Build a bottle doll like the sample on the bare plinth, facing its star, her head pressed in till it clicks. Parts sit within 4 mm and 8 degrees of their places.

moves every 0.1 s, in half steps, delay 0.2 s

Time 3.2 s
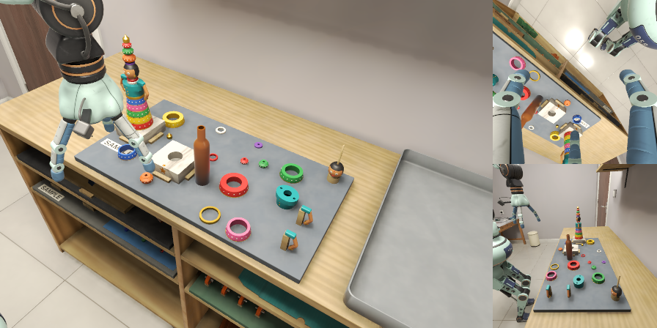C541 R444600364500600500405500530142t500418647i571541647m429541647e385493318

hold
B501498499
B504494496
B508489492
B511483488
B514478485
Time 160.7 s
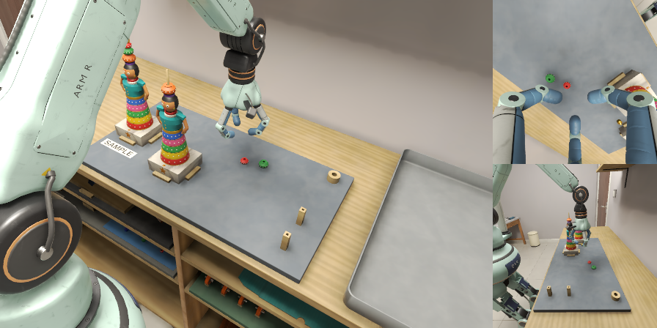C541 R505632425502600500403502526042t500471633i525514633m475515633e466515366

R555574526
R543560523500500500500
R529542518
R518526511500500500500
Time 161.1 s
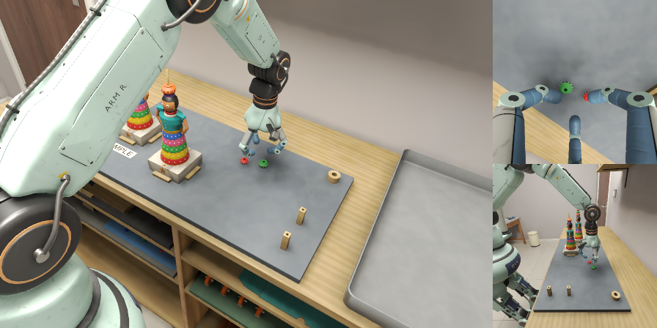C541 R519650431500600500403500526042t500471633i525514633m475515633e478531376

R509512506
hold
hold
hold
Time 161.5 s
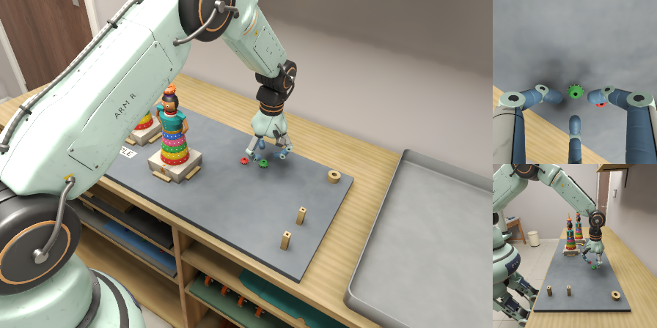C541 R522655433500600500403500526042t500471633i525514633m475515633e482538379

hold
R499516498t500502499i498499499m502499499
R498534497t500505498i494496497m506496497
R498540497t500502499i497498499m502498499
R500536500t500505498i494496497m506496497
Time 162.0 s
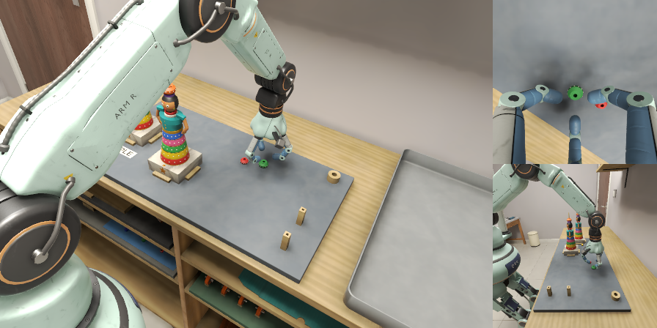C541 R522657433500600500403500526040t500472632i524514632m476514632e482538380

R500528500t500500501i499500500m501500500
R500518500t500503500i496498499m504498499
R500510500t500498502i503502503m497502503
Rt500498501i503502502
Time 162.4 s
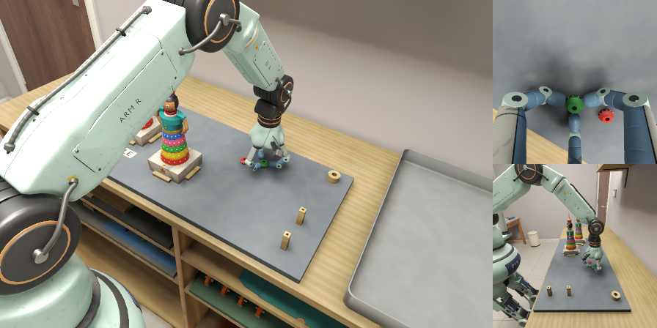C541 R522664433500600500403500526030t500476631i519511630m480511630e483543382

Rm497502502
hold
hold
Rt500506500i496498500m504498500
hold
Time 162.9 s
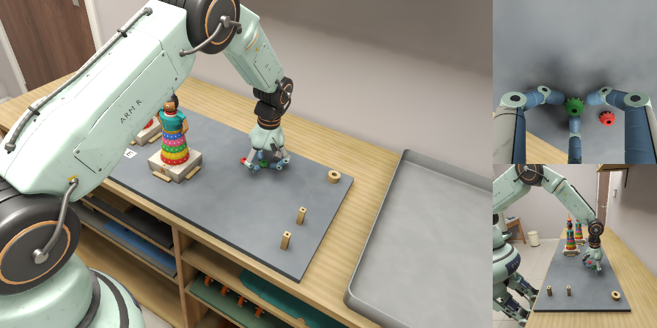C541 R522665433500600500403500526035t500474633i522513632m478513632e483543382

Rt500506500i496497500m504497500
Rt500504500i496497500m504497500
Rm504498500
Rt500501498i496498497m504498497
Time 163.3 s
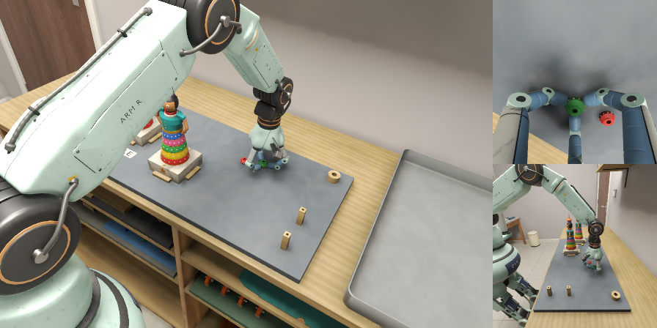C541 R522665433500600500403500526025t500480633i518511633m482511633e483543382

Rt500504496i492496494m508496494
Rt500506495i489494492m511494492
R500494500i491494494m509494494
R500484500i492495495
R499476498m507495495
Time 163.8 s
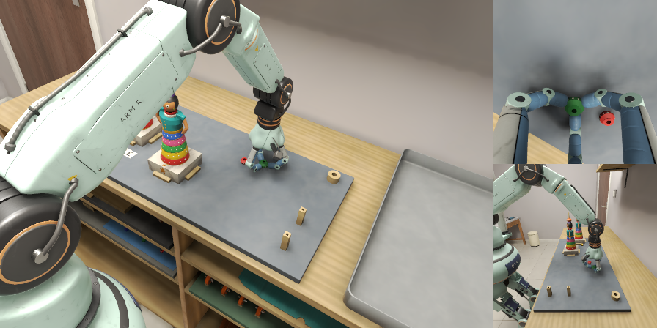C541 R522665433500600500403500526022t500480632i516510631m484510631e483543382

R499470498
R491454494
R477430490
R461410482
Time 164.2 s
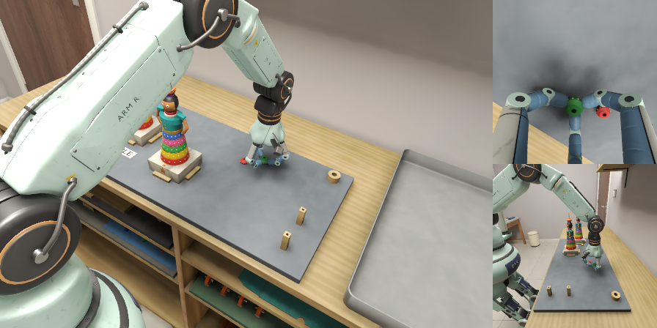C541 R522660432500600500403500526022t500480632i516509631m484509631e482540380

R447402477
R437400477i493494496m507494496
R430400478
R427400480
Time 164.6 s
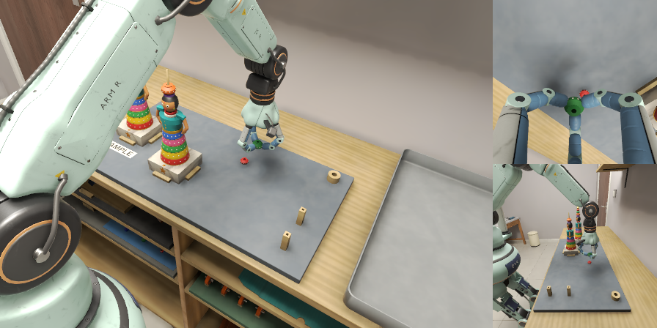C541 R514642429501600500403500526022t500480632i516509631m484509631e475526373

R422404484
R419406489
R418408494
R417410500
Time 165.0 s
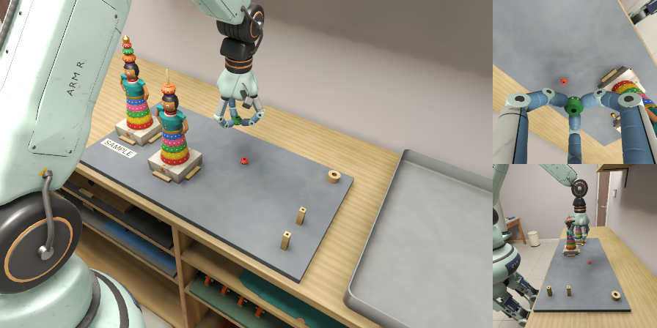C541 R498621425501600500403501526022t500480632i516509631m484509631e462510362

R415412507
R414418513
R416426519
R423440521
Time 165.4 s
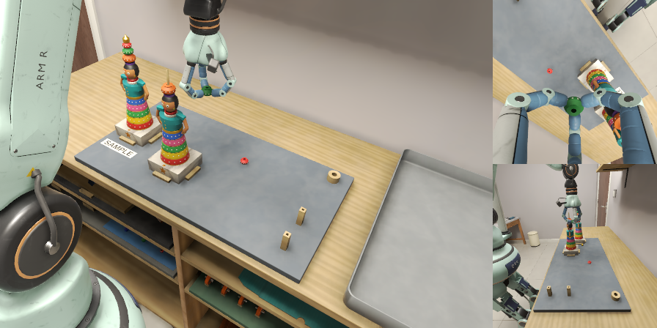C541 R481601424501600500403501526022t500480632i516509631m484509631e451502352

R436458521
R451478517
R468500511
R485508506
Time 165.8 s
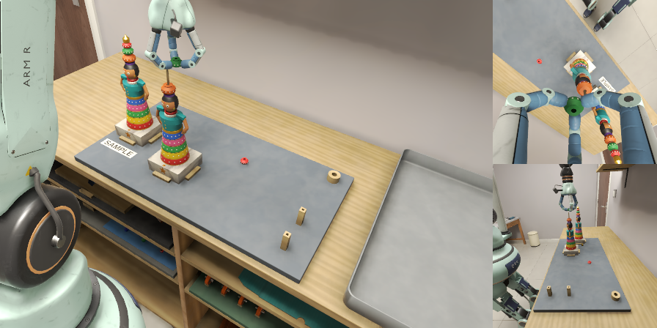C541 R464588428501600500403501526022t500480632i516509631m484509631e446499348

R495506504
hold
R500500500
Rt500507495i494494495m506494495
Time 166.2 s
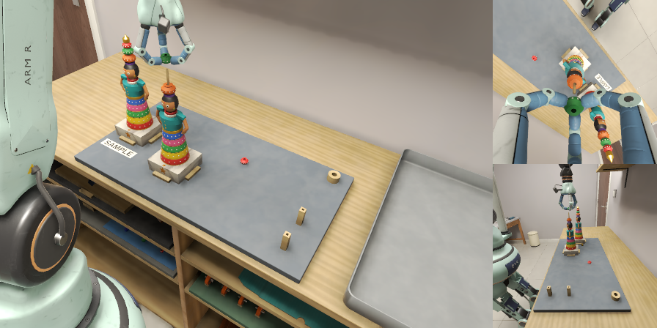C541 R460589430500600500403501526022t500480632i516509631m484509631e445500349

hold
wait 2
R503510490
R505518481
R505516486
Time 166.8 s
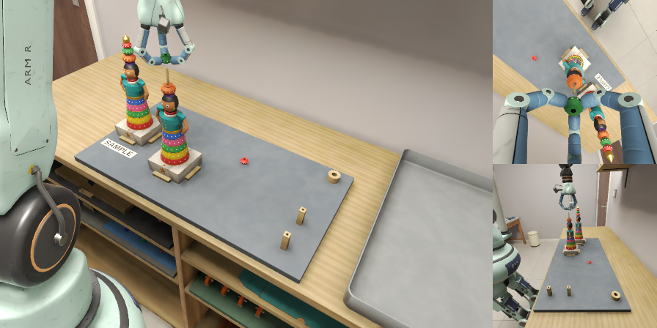C541 R460589430500600500403500526022t500480631i516508631m484508631e445500349

R500508497
R498508504
R498506504
R500506503
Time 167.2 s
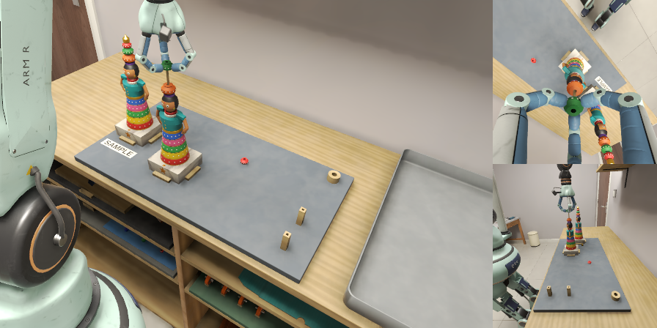C541 R461592428500600500403500526022t500480631i516508631m484508631e445499348

R500508500
R500516497
R500522497
R500528500t500508495i494494496m506494496
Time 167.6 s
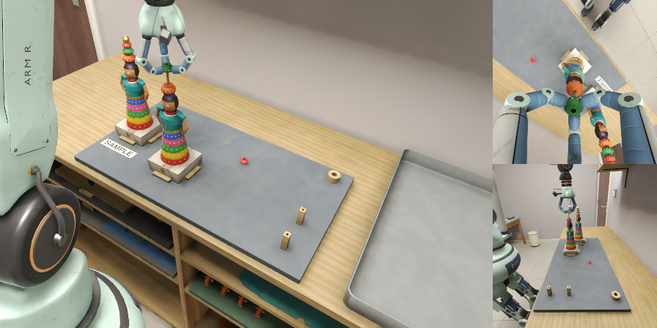C541 R460594428500600500403500526022t500480631i516508631m484508631e445499349

R498532501
R500526500
R500518500
hold
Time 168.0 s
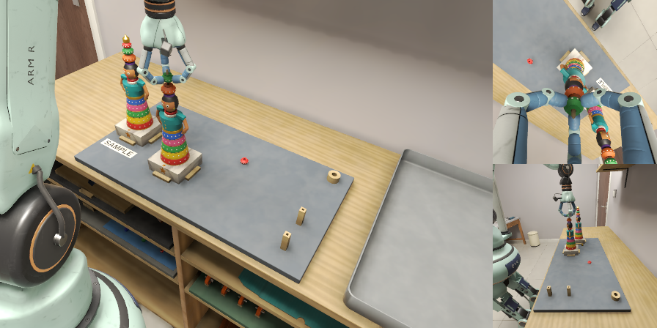C541 R460600428500600500403500526022t500480631i516508631m484508631e446500351

R500502500
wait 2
Rt500504498i497497498m503497498
Rt500501500i499500500m501500500
R500498500t500498500i502501500m498501500
R500494500t500496500i504502500m496502500
R500474500t500496500
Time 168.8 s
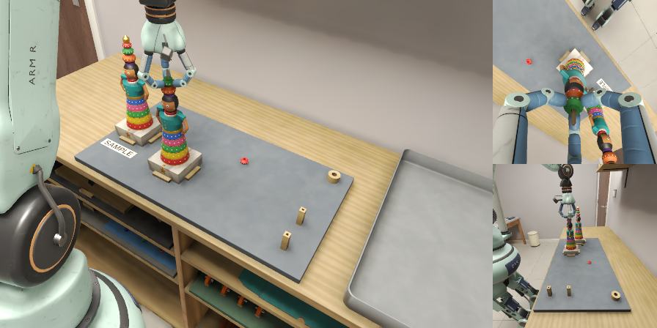C541 R460601428500600500403500526023t500479632i517509631m483509632e446501352

R500452500t500497500
R506444498i503502500m497502500
R515454494500502500500i502502501m498502501
R534484489i502502501m498502501
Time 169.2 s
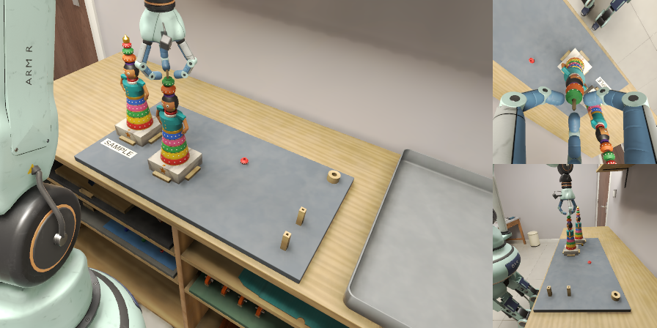C541 R461594428500600500403500526031t500475632i520511631m480511631e445500350

R555518483t500500501
R574554484
R582578488
R580590497
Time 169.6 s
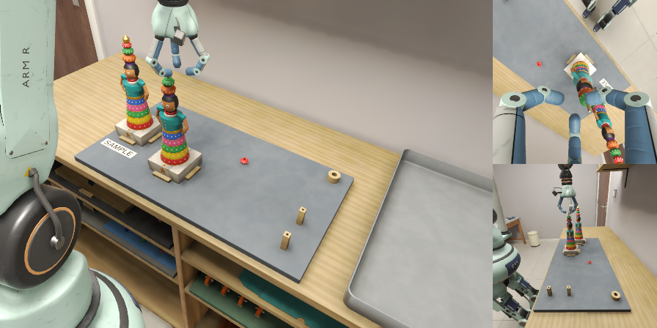C541 R469593425500600500404500527035t500474632i522512632m478512632e447499347

R575594503
R571600511
R569602518
R565600523
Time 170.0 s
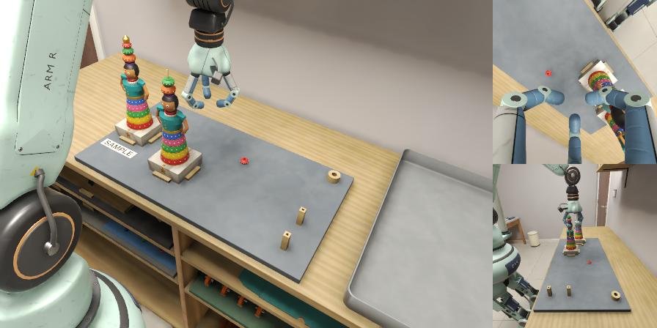C541 R486613425500600500404500527035t500474633i522513632m478513632e454504356

R562604528
R554600532
R549598531
R536584528
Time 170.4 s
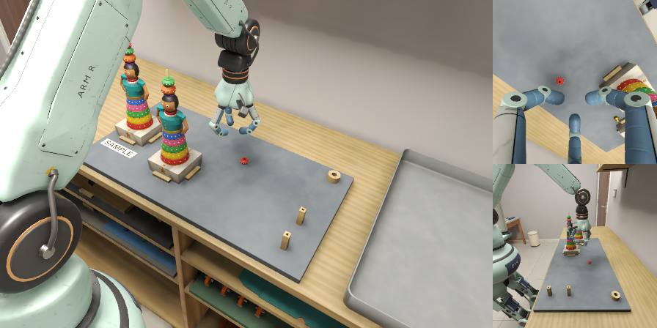C541 R500635430500600499404500527035t500474633i522513632m478513632e465517369

R524568522
R515548514
R508534507
R502516503
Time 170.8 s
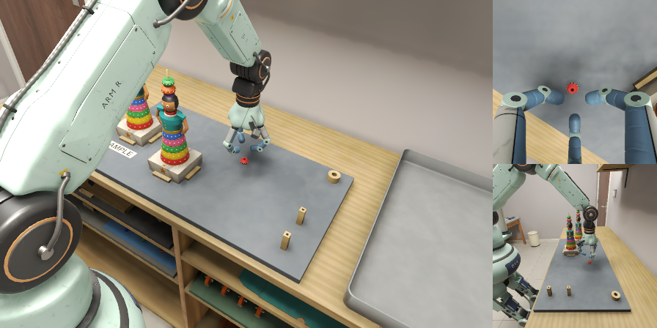C541 R508652435500600500404500527035t500474633i522513632m478513632e473531379

hold
R498500501
hold
hold
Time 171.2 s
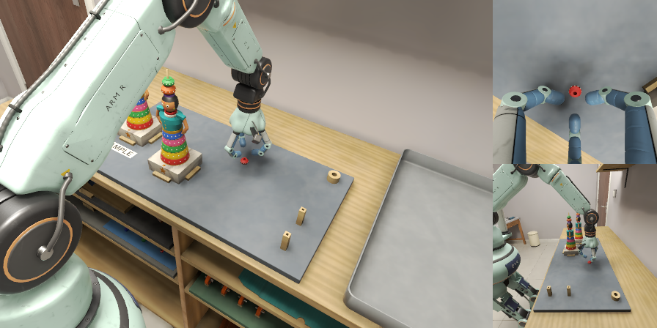C541 R508655435500600500404500527035t500474633i522513632m478513632e475534381

hold
R500516497t500502499i499499499m502499499
R501532494t500505498i494497498m506497498
R499540496t500502499i498499499m502499499
R500534500t500505498i494497497m506497497
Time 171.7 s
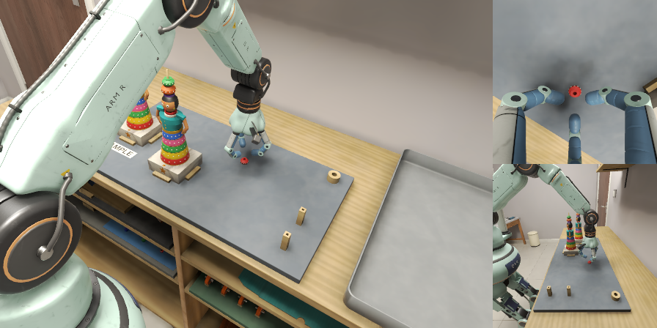C541 R508656435500600500404500527035t500475633i522513632m478512632e475535381

R500526500t500500501i499500500m501500500
R500518500t500503499i496498498m504498498
R500508500t500498502i503501503m497502503
hold
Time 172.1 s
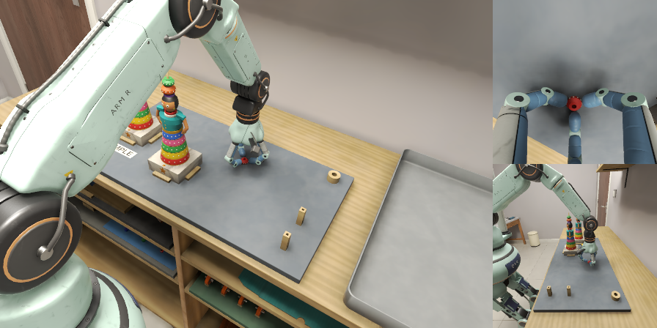C541 R508664435500600500404500527024t500479631i517510630m483510630e476539383

hold
Rt500505501i497498501m503498501
Rt500506500
Ri495498500
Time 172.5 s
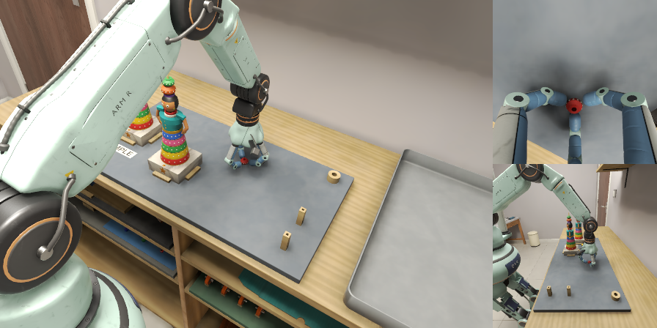C541 R508665435500600500404500527029t500478633i520511632m481511633e477540384

R500502500t500504500i495498500m504497500
Rt500502498i496498497m504498497
Rt500505496i492496494m508495494
R500500500t500507494i489494491m511494491
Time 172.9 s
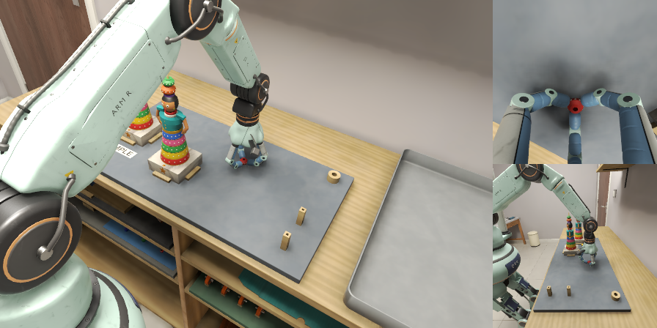C541 R508664435500600500404500527020t500483633i516509633m484509633e477540384

R500490500i490494493m510494493
R500482500t500506496
R499476498m509495495
R495468496
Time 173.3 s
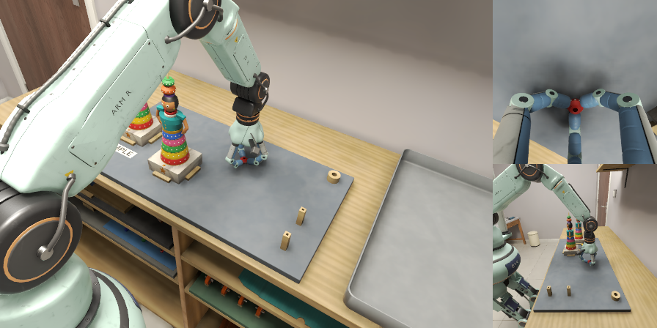C541 R508663435500600500404500527017t500484631i515508631m485508631e476539384

R483448488
R470428480
R458408474
R451398472
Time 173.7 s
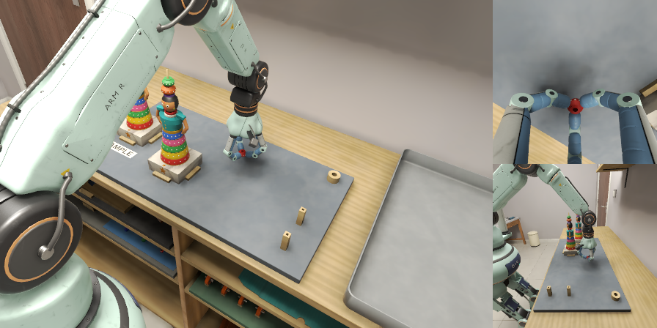C541 R506654433500600500404500527017t500484631i515508631m485508631e474533381

R447394473
R445396477
R441394482498498501500
R439396486
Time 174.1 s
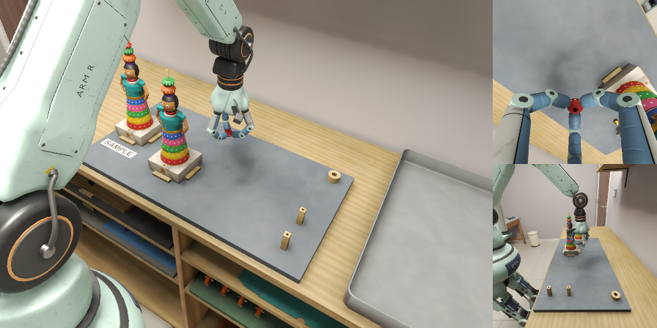C541 R495633427501600501404500527017t500484631i515508631m485508631e465517370

R436394491
R436398496
R432398504
R432402509
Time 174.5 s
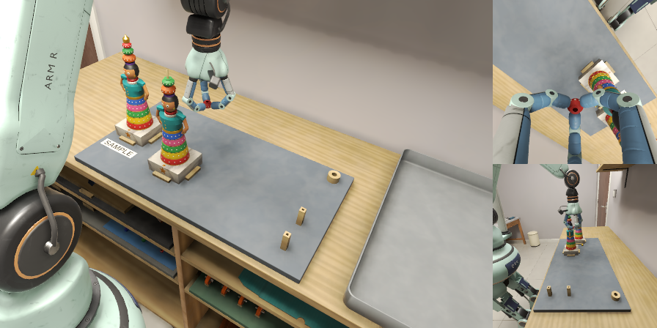C541 R482610425501600501403501526017t500484631i515508631m485508631e454505357

R435416514
R442434516
R451456517
R459480516
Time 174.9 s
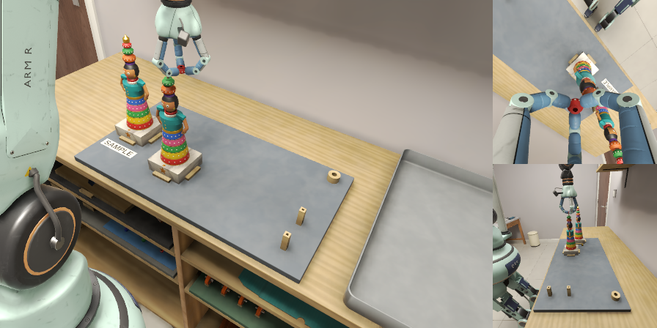C541 R467591427501600500403501526017t500484631i515508631m485508631e447499348

R474502512
R488516507
R497516502
hold
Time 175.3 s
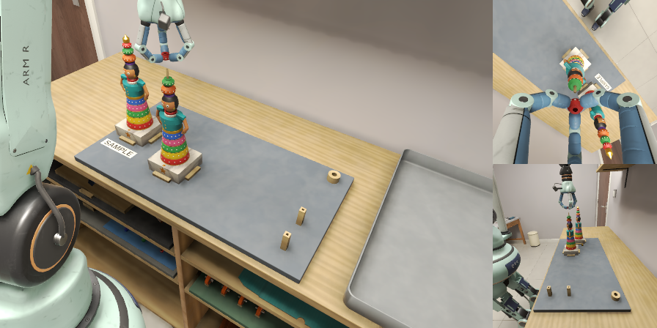C541 R460587430501600500403501526017t500484631i515508631m485508631e445499348

R500500500501500502500
R500500500
hold
hold
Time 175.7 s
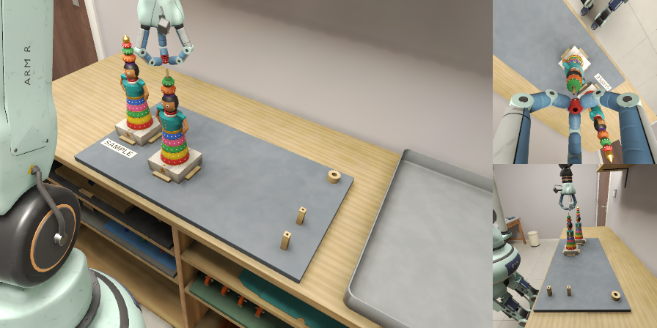C541 R460589430500600500403500526017t500484631i515508631m485508631e445499349

hold
R504504492
R509510486
R508512487
R504510492
R500508497
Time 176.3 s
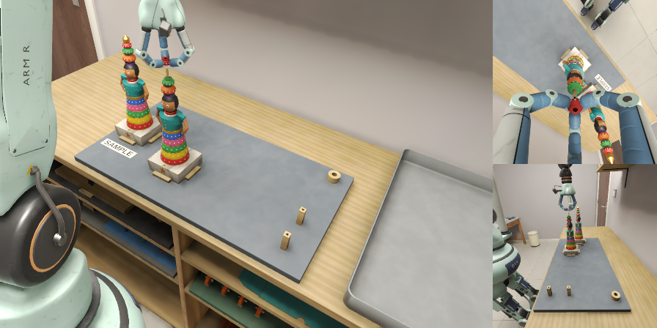C541 R461590428500600500403500526017t500484631i515508631m485508631e445499348

R500508503
R498506504
R498506504
R498506501
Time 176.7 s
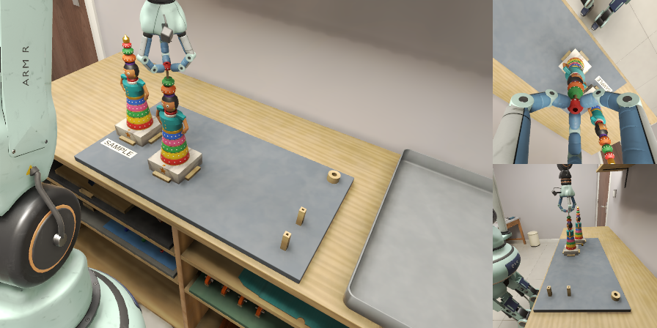C541 R461592428500600500403500526017t500484631i515508631m485508631e445499348

R500508500i491494494
R502514499
R502518499
R500518500
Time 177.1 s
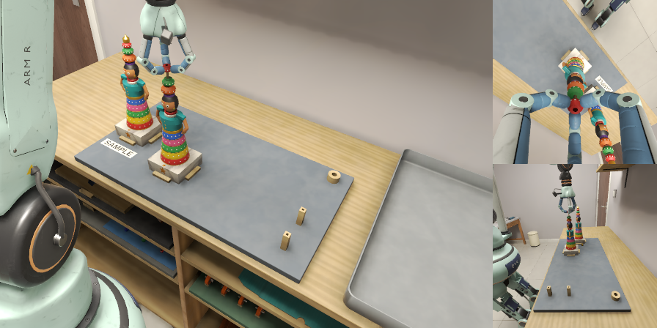C541 R461593428500600500403500526017t500484631i515508631m485508631e445499349

R500514500
R500508500
hold
hold
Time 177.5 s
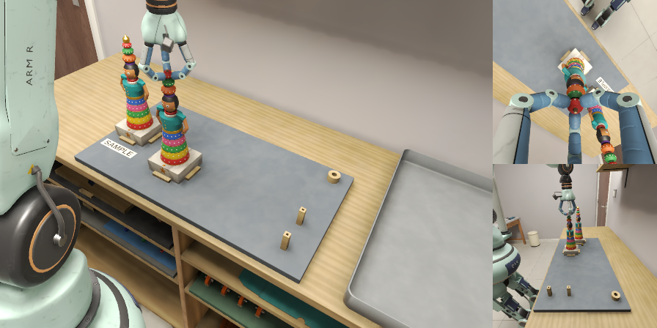C541 R461597428500600500403500526017t500484631i515508631m486508631e446500350

hold
Rt500503498i495497497m505498497
Rt500501500i499500500m501500500
R500498500t500498500i502501500m498501500
R500494500t500496500i503502500m496502500
R500474500t500496500i503502500
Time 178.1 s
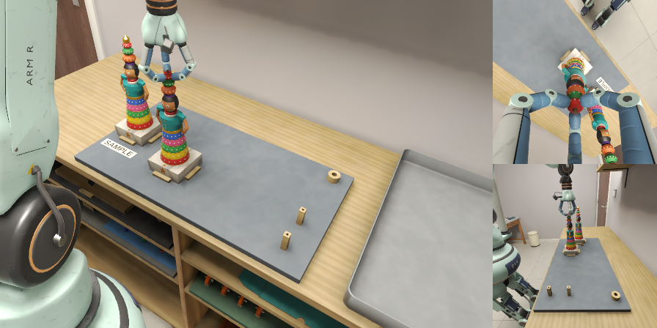C541 R461597428500600500403500526018t500484632i516508632m485509632e446500350

R505450504i502501500
R521450514t500498500i501501500m498501500
R539466528498500501500t500498501m499501501
R559500548497500502500i501501501m499501501
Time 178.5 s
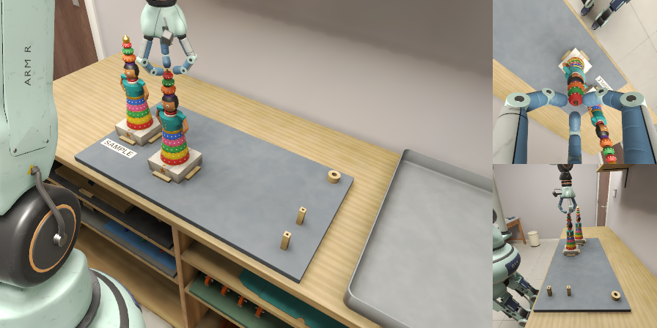C541 R461591428500600501403500526026t500480632i519510632m482510632e445499348

R570534565497500502500
R567566572495500504500t500499500i501501501
R553588570m499500500
R527602562497500502500
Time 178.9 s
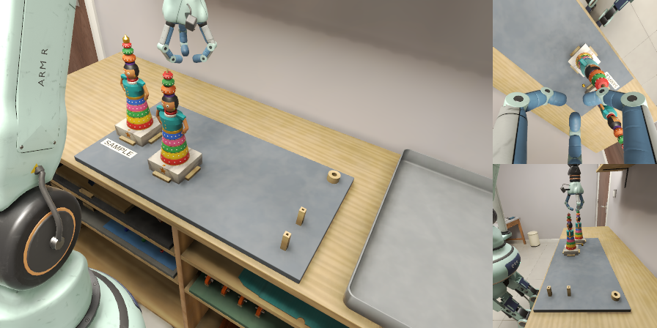C541 R473590438498600499403499526028t500478633i519511632m481511632e450505359

R502612556497500502500
R478612547497500502500
R459612539500500503500
R442608529500502503500
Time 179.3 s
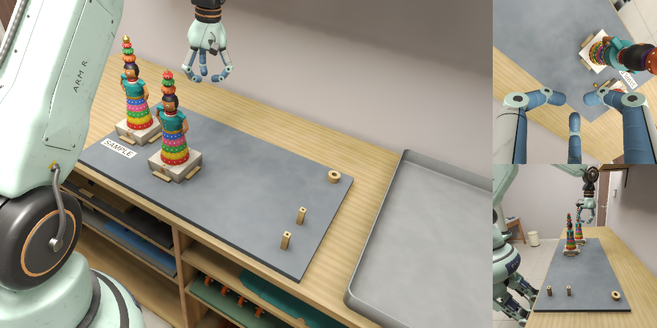C541 R480611451495600495404497526030t500477632i520511633m480511633e457520377

R431604522
R426594516500500503500
R426586511498500504500
R435572507
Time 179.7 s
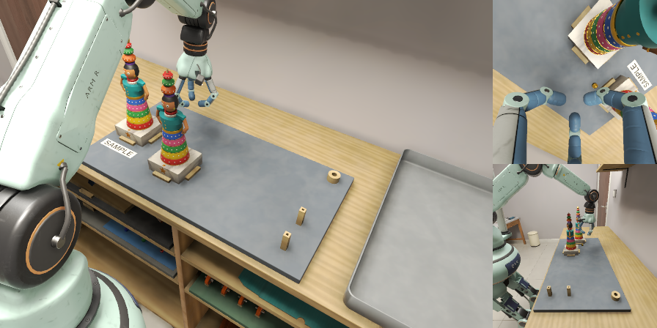C541 R468635458493600493404496527030t500477632i520511633m480511633e455532388

R446560506
R464542502
R478528501
R492514499
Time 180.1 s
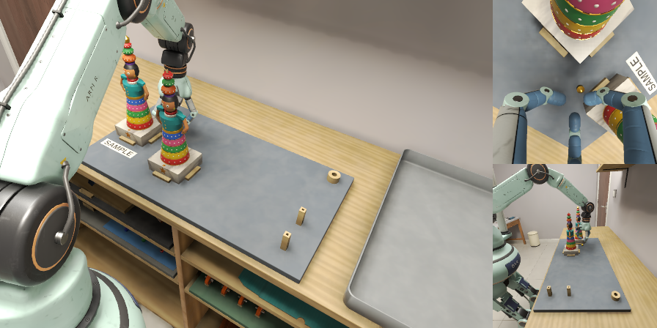C541 R455651460492599492404494527030t500477632i520511633m480511633e450540394

R497506500498500501500
R500500500
hold
hold
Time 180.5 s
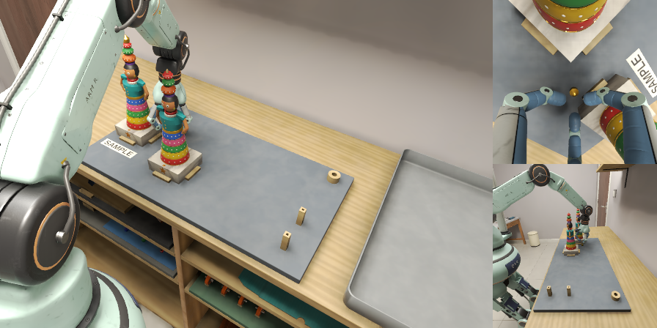C541 R452655460492599492404494527030t500477632i520511633m480511633e449542396

R500516497t500502499i498499499m502499499
R500534497t500505498i493497497m506497497
R500542497t500502500i497499499m503499499
R500538500t500505498i493496496m507496496
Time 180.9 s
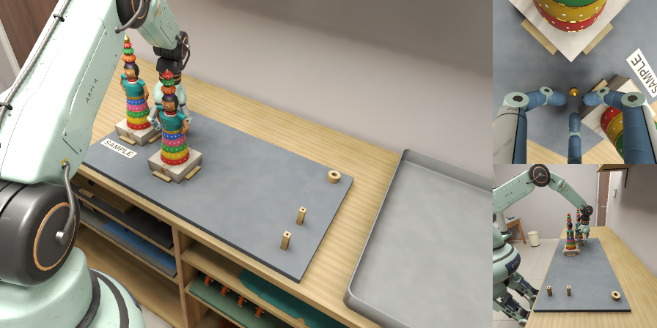C541 R452656460491599491404494527029t500477632i520511633m480511632e449543396

R500528500t500500501i499499500m501500500
R500518500t500503499i495497498m504497498
R500510500t500498502i504502503m497502503
R500504500
